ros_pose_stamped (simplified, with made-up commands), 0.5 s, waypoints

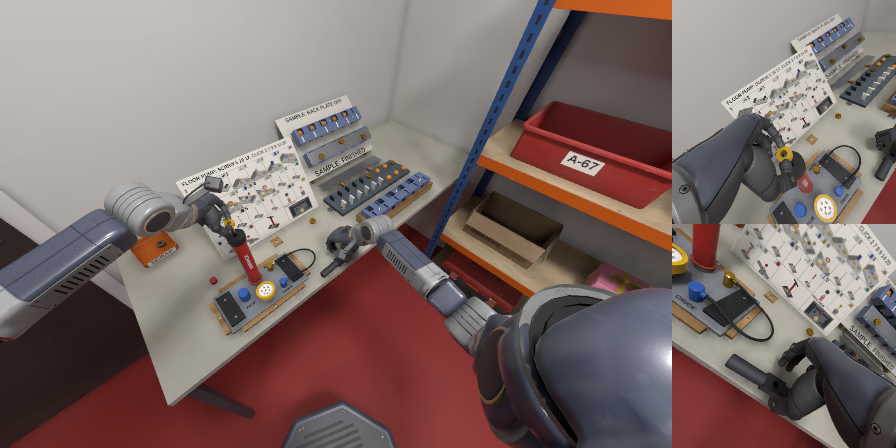R 573 -191 806, 0 0 -100, 89 46 0, 46, tips 15 16 124, 24 77 125, 6 77 125, -10 40 66, -22 39 60. L 584 96 1037, 1 -34 -94, -100 -4 0, 9, tips 18 -30 106, 18 -63 108, 7 -45 63, -10 -42 56, -22 -41 51. Base. Camera 110 -25 1498, 64 -21 -74, -31 -95 0
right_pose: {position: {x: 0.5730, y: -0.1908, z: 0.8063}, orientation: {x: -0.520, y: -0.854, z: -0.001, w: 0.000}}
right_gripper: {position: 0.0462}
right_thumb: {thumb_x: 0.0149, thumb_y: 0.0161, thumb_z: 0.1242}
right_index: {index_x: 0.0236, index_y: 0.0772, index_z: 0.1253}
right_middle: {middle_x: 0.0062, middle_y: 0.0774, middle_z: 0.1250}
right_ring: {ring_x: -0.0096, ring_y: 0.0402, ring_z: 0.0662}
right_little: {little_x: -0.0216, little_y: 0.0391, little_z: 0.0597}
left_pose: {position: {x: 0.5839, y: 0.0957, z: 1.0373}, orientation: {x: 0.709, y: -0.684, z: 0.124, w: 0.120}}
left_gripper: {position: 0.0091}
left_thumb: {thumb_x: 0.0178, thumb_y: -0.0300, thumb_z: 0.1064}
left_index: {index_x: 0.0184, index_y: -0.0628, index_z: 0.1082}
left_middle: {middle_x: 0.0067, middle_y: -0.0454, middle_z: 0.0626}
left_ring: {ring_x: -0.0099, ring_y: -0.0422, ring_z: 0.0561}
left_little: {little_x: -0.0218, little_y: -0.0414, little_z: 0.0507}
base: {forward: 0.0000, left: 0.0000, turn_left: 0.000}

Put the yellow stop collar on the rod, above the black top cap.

right_pose: {position: {x: 0.5731, y: -0.1909, z: 0.8062}, orientation: {x: -0.520, y: -0.854, z: -0.001, w: 0.000}}
right_gripper: {position: 0.0463}
right_thumb: {thumb_x: 0.0151, thumb_y: 0.0158, thumb_z: 0.1242}
right_index: {index_x: 0.0236, index_y: 0.0778, index_z: 0.1253}
right_middle: {middle_x: 0.0062, middle_y: 0.0778, middle_z: 0.1250}
right_ring: {ring_x: -0.0096, ring_y: 0.0402, ring_z: 0.0657}
right_little: {little_x: -0.0210, little_y: 0.0386, little_z: 0.0589}
left_pose: {position: {x: 0.5843, y: 0.0961, z: 1.0046}, orientation: {x: 0.709, y: -0.684, z: 0.124, w: 0.121}}
left_gripper: {position: 0.0000}
left_thumb: {thumb_x: 0.0178, thumb_y: -0.0360, thumb_z: 0.1031}
left_index: {index_x: 0.0189, index_y: -0.0543, index_z: 0.1044}
left_middle: {middle_x: 0.0068, middle_y: -0.0454, middle_z: 0.0625}
left_ring: {ring_x: -0.0104, ring_y: -0.0417, ring_z: 0.0568}
left_little: {little_x: -0.0214, little_y: -0.0415, little_z: 0.0506}
base: {forward: 0.0001, left: 0.0000, turn_left: 0.000}
